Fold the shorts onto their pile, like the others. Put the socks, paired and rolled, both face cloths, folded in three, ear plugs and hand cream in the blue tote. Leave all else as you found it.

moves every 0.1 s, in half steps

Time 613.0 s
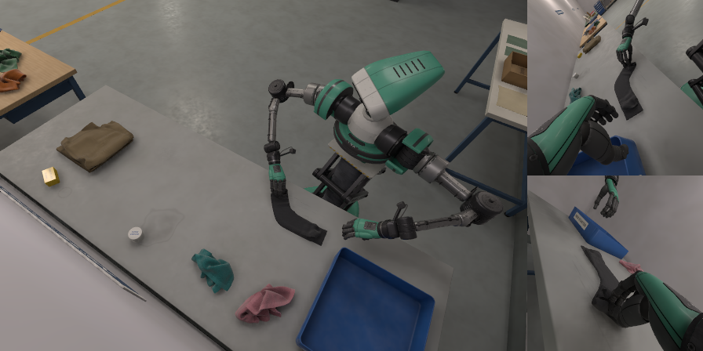C555 R535785425508590457517457412000t516544622i521557624m504558624r487554622l473556609e532730546 L604747354500600500590500457052t515487624i521419625m504419625r487419621l473417609e705705364

R502486493521500503500
R502482490525500505500t501506498
R502480487529500507500
R502482487531502505500i500493498
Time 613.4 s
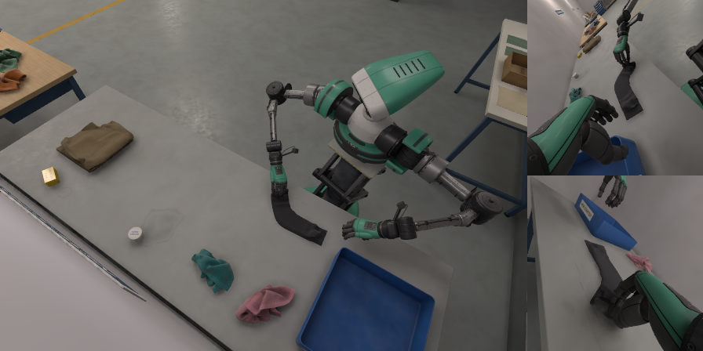C555 R536782423505597475518475405000t516543622i521557625m504556624r487553622l473555609e529729541 L604748354500600500590500457052t515487624i521419625m504419625r487419621l473417609e705705364

R502484487531502505500
R502488487531500505500t501507497r500499500e479508447
R503492485532500507500m500498500
R505496481532500507500
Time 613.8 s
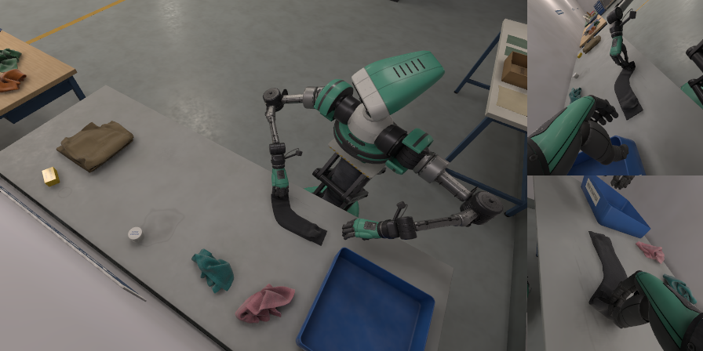C555 R536780420501600498518498402000t516543622i521556625m504556624r488552622l473555609e525731530 L604747354500600500590500457052t515487624i521419625m504419625r487419621l473417609e705705364

R505498478532500507500
R505498478535498507500l500499500
R505496475536500506500
R505498475536500506500
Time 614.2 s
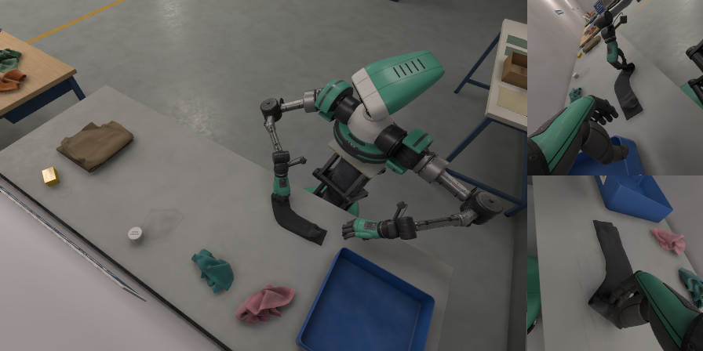C555 R537780416497597524517524405000t516543622i521556625m504555624r488552622l473554609e522733512 L604748354500600500590500457052t515487624i521419625m504419625r487419621l473417609e705705364

R505500475535500507500
R506500476535498507500
R506498479533498509500
R505500481531500508500
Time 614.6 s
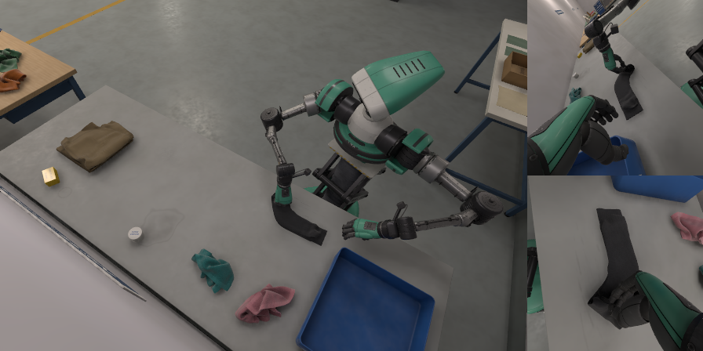C555 R538780412491587548516549414000t516543622i521556625m504555624r488552622l473554609e522732493 L604748354500600500590500457052t515487624i521419625m504419625r487419621l473417609e705705364

R503502482529500507500
R503504485531500505500
R504508486528500505500
R502510487526500507500
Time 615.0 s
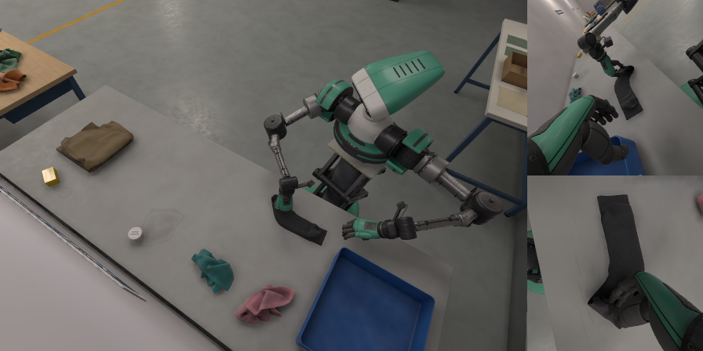C555 R538781410488574566513567427000t516543622i521556625m504555624r488552622l473554609e526730479 L604748354500600500590500457052t515487624i521419625m504419625r487419621l473417609e705705364

R502508490522500505500
R502504493515500503500
R502504499
R500502500501498502500
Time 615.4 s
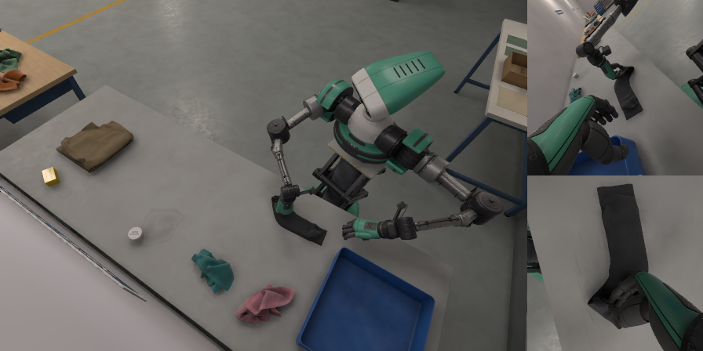C555 R538782409487567573512574434000t516543622i521556625m504555624r488552622l473554609e529729472 L604748354500600500590500457052t515487624i521419625m504419625r487419621l473417609e705705364

hold
R500498500500500500500
hold
R502502496
R504504492
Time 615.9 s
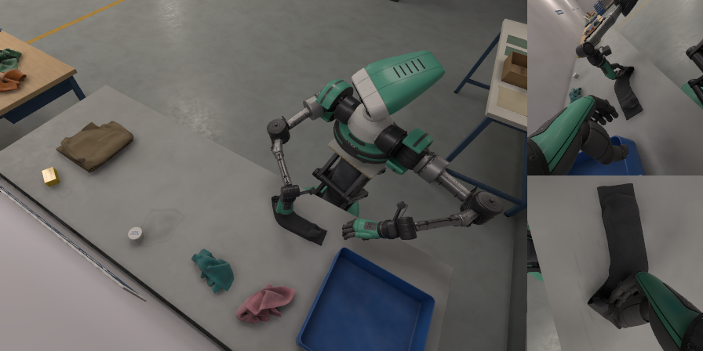C555 R538782408487567573512574434000t516543622i521556625m504555624r488552622l473554609e529729471 L604748354500600500590500457052t515487624i521419625m504419625r487419621l473417609e705705364

R502504487503500500500
R503504485
R503504485504500502500
R504504486t500506498
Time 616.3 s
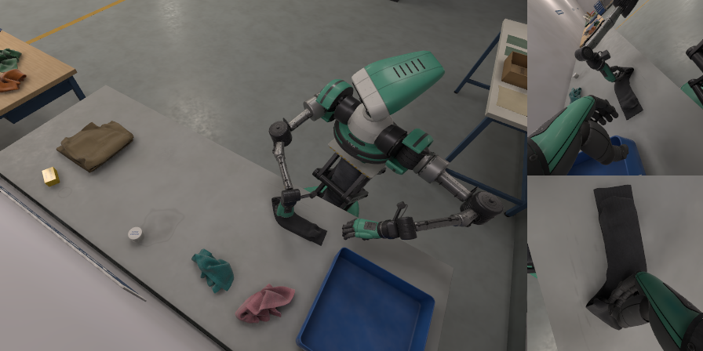C555 R539783405486565575512576436000t516543622i521556625m504555624r488552622l473554609e532729467 L604748354500600500590500457052t515487624i521419625m504419625r487419621l473417609e705705364

R502502487497500500500t500504499i500495499m500501500
R501500492487500498500t500503499i500496499
R500498494479500497500t500501500i500498499m500501500r500502500l499502500
R500498497475500495500t500495501i499501500m500503501r500505500l499505500
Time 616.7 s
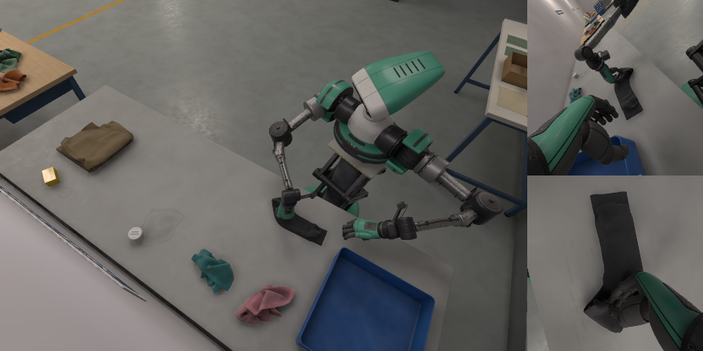C555 R539784403487571569513570430000t516542623i521556625m504556624r488553622l473554609e531729469 L604748354500600500590500457052t515487624i521419625m504419625r487419621l473417609e705705364

R500498497471500493500t499490502i500505500m500505501r500508500l500505499
R500498497468500493500t499492502m500503501l500506500e476508552
R500498497466500494500t500492501i500507500m500505500r500507500l500507500
R500498497469500495500t500497500i500502500m500502500r500503500l500505500
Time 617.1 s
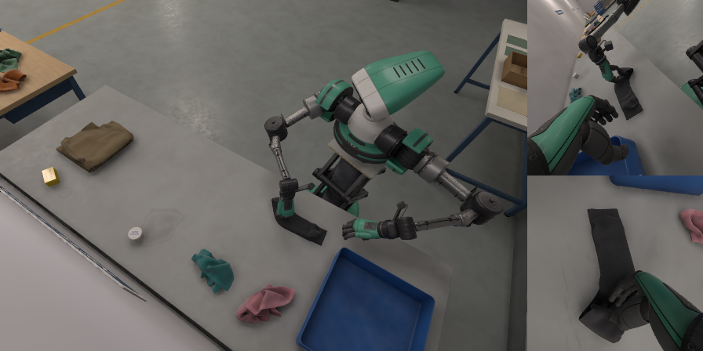C555 R540784401490586551516552416013t515533625i521561625m504561625r488561622l472562609e526732479 L604748354500600500590500457052t515487624i521419625m504419625r487419621l473417609e705705364

R502498496471500493500t500495500i500505500m500505500r500505500l500506500
R502500493472502495500t500498500i500502500m500502500r500502500l500503500
R502502493475502495500t500495500i500505500m500505500r500505500l500505500
R500500494475500495500t500498500i500502500m500502500r500502500l500502500
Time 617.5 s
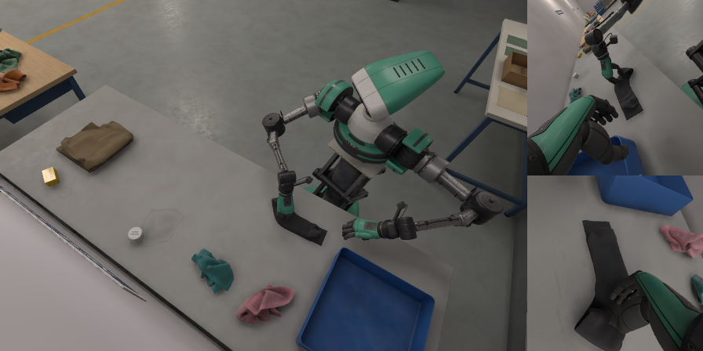C555 R540784399494594532517533407021t515529624i521565625m504565625r487566622l473568609e524735488 L604748354500600500590500457052t515487624i521419625m504419625r487419621l473417609e705705364

R500502494474500493500t500495500i500505500m500505500r500505500l500505500
R500500494475500495500t500498500i500502500m500502500r500502500l500502500
R500502497476500497500t500495500i500504500m500505500r500505500l500505500
R500500500476500497500t500497500i500502500m500502500r500502500l500502500
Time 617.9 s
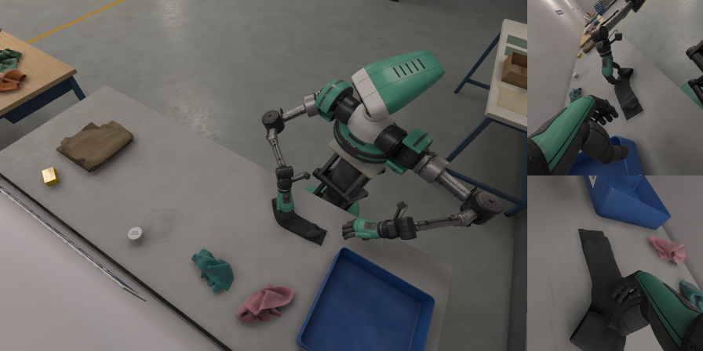C555 R540784397497599514518514403030t515525624i521569625m504569625r487570622l473572609e524738497 L604748354500600500590500457052t515487624i521419625m504419625r487419621l473417609e705705364

R500492503478500495500t500497500i500503500m500503500r500503500l500503500
R500482506478500495500t500498500
R498472507481500495500
R498466510482500497500i500501500m500501500r500501500l500501500
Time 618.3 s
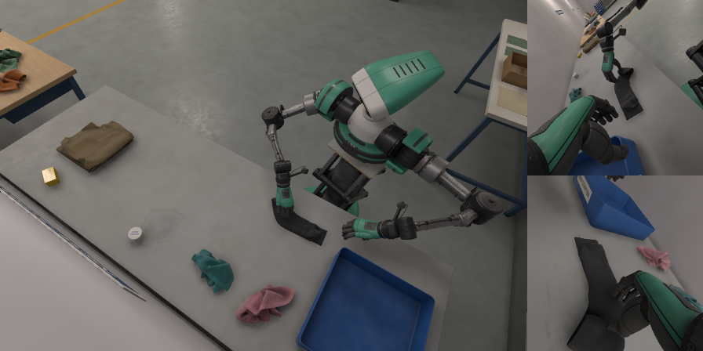C555 R540781398500600498518498402035t515522624i521572625m504572625r487573622l473575609e524739505 L604748354500600500590500457052t515487624i521419625m504419625r487419621l473417609e705705364

R499468508485500497500
R501474507489500496500
R500484503
hold
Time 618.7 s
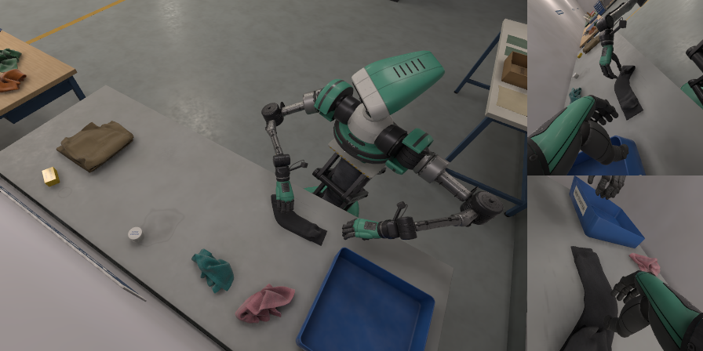C555 R540775399502599489518489402036t515521624i521573625m504573625r487573622l473575609e524739510 L604748354500600500590500457052t515487624i521419625m504419625r487419621l473417609e705705364

R500500500
hold
hold
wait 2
R498500513497500500500t500498500i500501500m500501500r500501500l500502500
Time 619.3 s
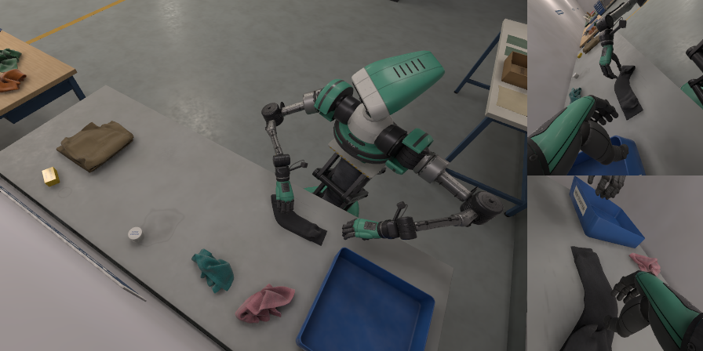C555 R540775399502599489518489402036t515521624i521573625m504573625r487573622l473575609e524739510 L604748354500600500590500457052t515487624i521419625m504419625r487419621l473417609e705705364

R495500528t500497500i500502500m500503500r500502500l500503500
R494500539497500500500i500502500r500502500e499484545
R493500545t501498500i500502500r500502500
R493500548497500500500t501498500i500502500m500502500r500502500l500502500
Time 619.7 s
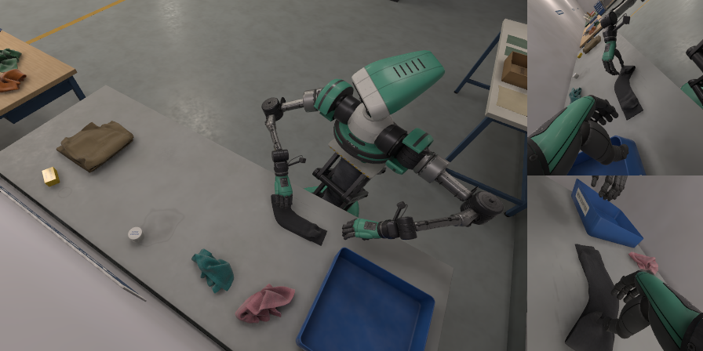C555 R539775406502599487518487402042t515519624i521575625m504576625r487576622l473578609e524736519 L604747354500600500590500457052t515487624i521419625m504419625r487419621l473417609e705705364

R493502548t500497500i500502500r500502500
R492502543497500500500t500497500i500502500m500502500r500503500l500502500
R493504538496500498500t500499500r500501500
R495514531499500498500
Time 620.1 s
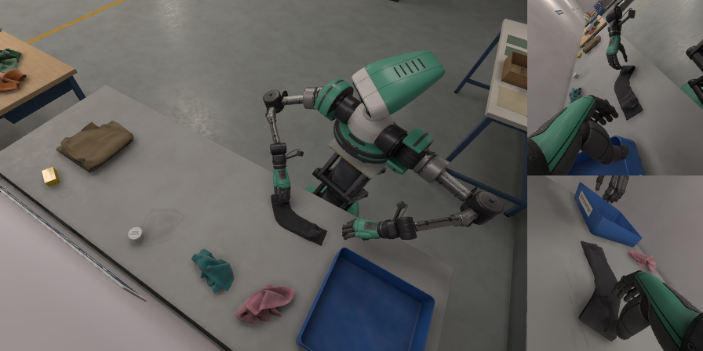C555 R537776416502599484518484403046t515516624i521577625m504578625r487578622l473580609e525733530 L604748354500600500590500457052t515487624i521419625m504419625r487419621l473417609e705705364

R495526525503500500500m500499500l500499500
R497534518506500500500
R496538514
R498534507503500500500
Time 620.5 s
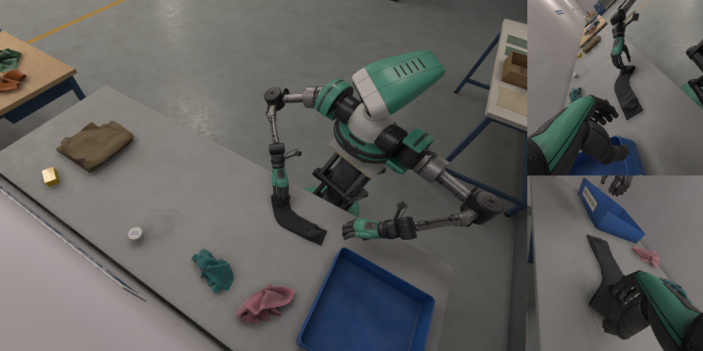C555 R536782420502599487518486402046t515516624i521578625m504577625r487578622l473579609e527733533 L604748354500600500590500457052t515487624i521419625m504419625r487419621l473417609e705705364

R500528503503500500500i500499500
R500520500504500502500
R500516500504500502500
hold
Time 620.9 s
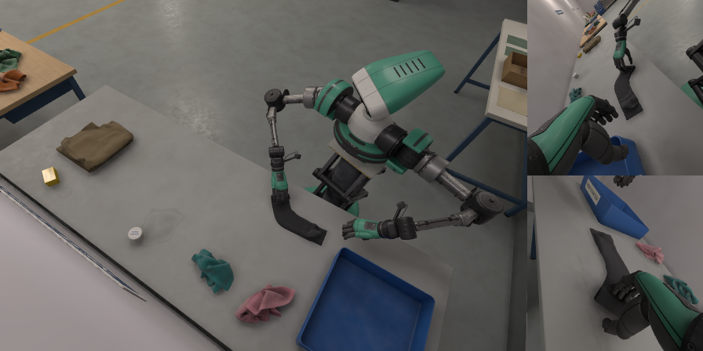C555 R536787420502599489518489402046t515516624i521577625m504577625r487578622l473579609e527734532 L604748354500600500590500457052t515487624i521419625m504419625r487419621l473417609e705705364

hold
hold
R500502497t500502500m500499500r500495500l500496500
Rt500506499i500497500m500498499r500494500l500494500
R502500496499500498500t500504500i500496500m500496500r500496500l500497500
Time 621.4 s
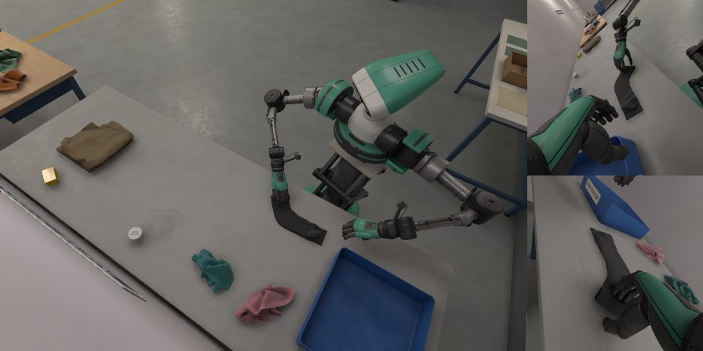C555 R536788420502599489518489402042t515518624i521576625m504576625r487574622l473576609e527735532 L604748354500600500590500457052t515487624i521419625m504419625r487419621l473417609e705705364

R500500494t500503500i500499500m500499500r500497500l500497500
R500502494t500500501i500499500
R500502494t500504500i500496500m500496500r500496500l500496500
R500502494
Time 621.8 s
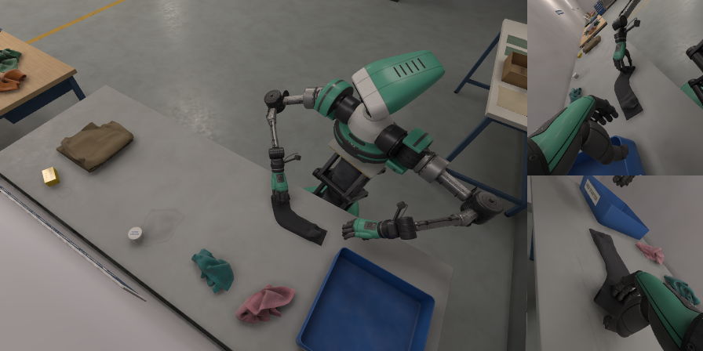C555 R537788419502599488518488402036t515521625i521572625m504572625r487571622l473572609e527735531 L604748354500600500590500457052t515487624i521419625m504419625r487419621l473417609e705705364

R500502494497500500500t500505500i500496501m500496501r500496500l500496500
R502502496t500504500i500496500m500496500
R500502497t500504500i500496500m500496500r500496500l500496500
R500502497t500504500i500495500m500496500
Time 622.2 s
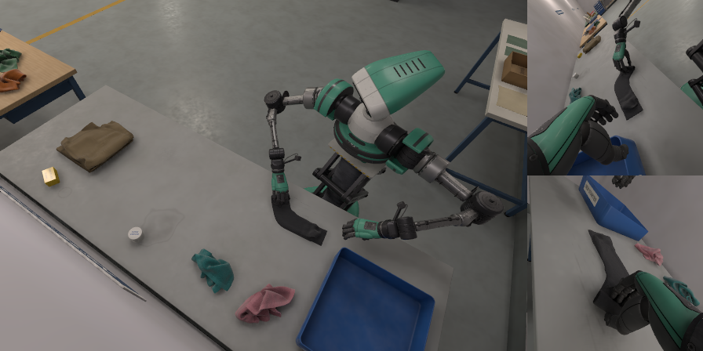C555 R537788418502599487518487402025t515527624i521567625m504567625r487566622l473568609e527736531 L604748354500600500590500457052t515487624i521419625m504419625r487419621l473417609e705705364

R502502496500500500500t500504499i500498500m501500500r500496500l500496500
R500502497t500508498i499495499m500498500r500496500l500496500
R500502497t501511497i499494498m500497499r500496500l500496500
R500502497500500500500
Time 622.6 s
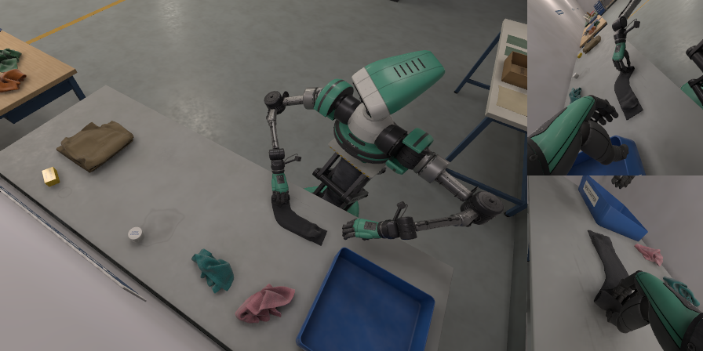C555 R537788417502599487518486403013t515535623i521563625m504564624r487561622l473563609e527736530 L604748354500600500590500457052t515487624i521419625m504419625r487419621l473417609e705705364

R500502497i500496499
R500502497499500498500l500499500
Rr500499500
Rt500503500m500499501
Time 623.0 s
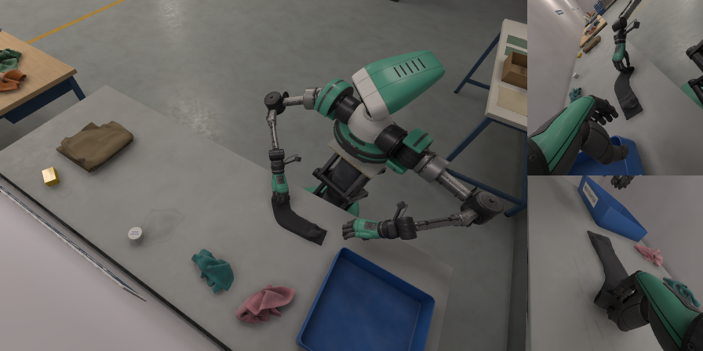C555 R537788416503599486518485403008t516538622i521560624m504562624r487559622l473562609e527736530 L604747354500600500590500457052t515487624i521419625m504419625r487419621l473417609e705705364

R499500498i500497500r500499500l500499500
Rt500504499m500499500r500499500
Ri500496500m500498500r500498500l500498500
R500502500t501505499i500496499m500498500r500498500l500498500
hold
Ri500496499m500498500r500498500l500498500
Rt501506498
Ri500495499m500498500
Rm500497499r500498500l500499500
hold
Rt500507498
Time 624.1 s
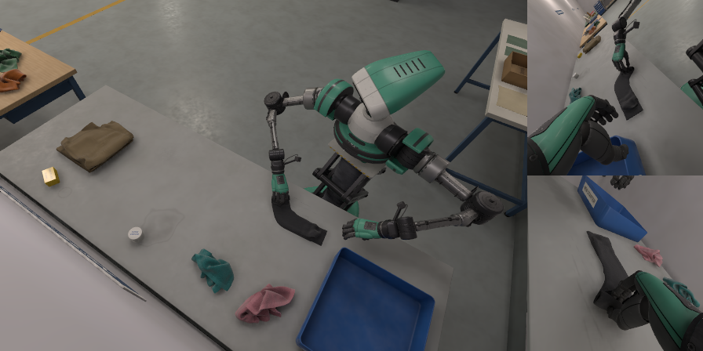C555 R537787416503599486518485403005t515538623i521559625m504559625r487555622l473557609e527736530 L604748354500600500590500457052t515487624i521419625m504419625r487419621l473417609e705705364

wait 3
Rt501507498l500499500
hold
R500500500501500502500i499495499
R502494499504500502500
R502486496510500502500i500494498
R501478492515500503500t501508498m500497500r500499499
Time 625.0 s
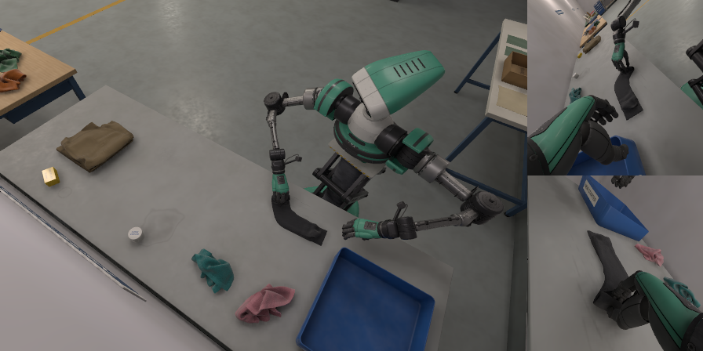C555 R537786416502599489518489402005t515538623i521558625m504559624r487555622l473556609e526736528 L604748354500600500590500457052t515487624i521419625m504419625r487419621l473417609e705705364

R502474487518500503500
R504472486519500505500r500499500
R504474486522500505500t501509497i499494498m500497499r500498500l500499500
R503480485524500503500
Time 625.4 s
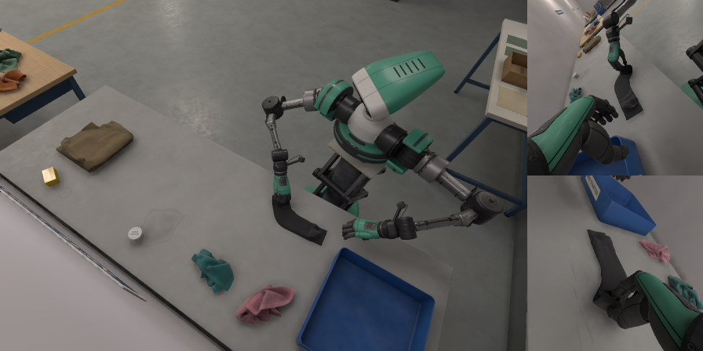C555 R538781413499600504518504402005t515538624i521558625m504558625r487554622l473556609e524736518 L604747354500600500590500457052t515487624i521419625m504419625r487419621l473417609e705705364

R503486482525500505500
R505492478526500507500
R507494474528500505500
R505496469531498505500
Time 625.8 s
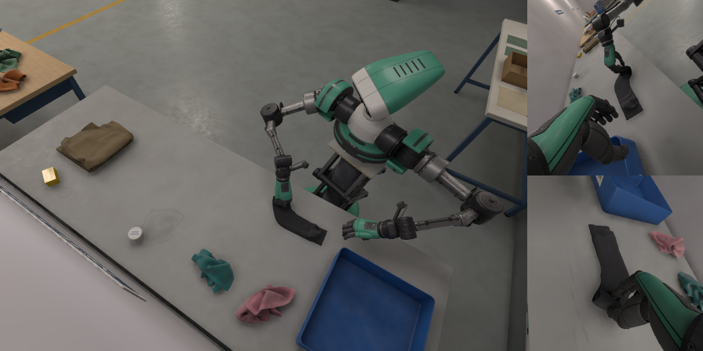C555 R538779410496597524517524404005t515538624i521558625m504558625r487553622l473555609e522735503 L604748354500600500590500457052t515487624i521419625m504419625r487419621l473417609e705705364

R506496466535498507500
R509498464535500507500
R509498464535500507500
R507500468532500507500
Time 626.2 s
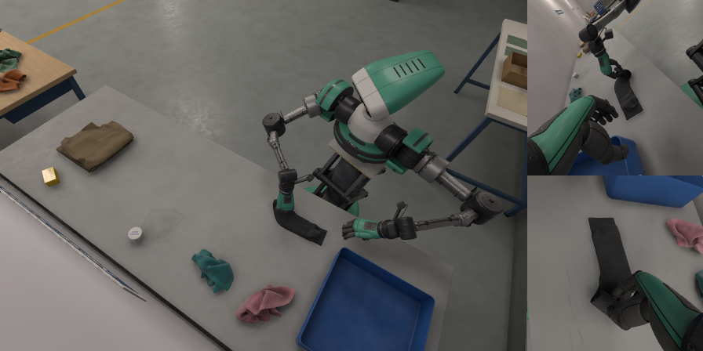C555 R540779403492587548516549414005t515538624i521558625m504558625r487553622l473555609e525731482 L604748354500600500590500457052t515487624i521419625m504419625r487419621l473417609e705705364

R505500472526500507500
R505504478522500505500
R505510481519500505500
R505516481517500504500
